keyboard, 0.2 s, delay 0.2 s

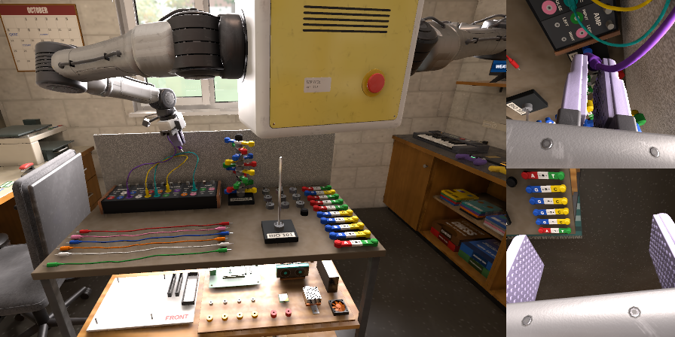R 446 57 1024, 0 100 0, 97 0 25, 94. L -293 262 986, 18 96 20, 32 -25 91, 10. Camera 528, 0 36 93, 100 1 0

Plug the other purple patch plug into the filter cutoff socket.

L> a7 f19 s10 i2 e3 j7 x8
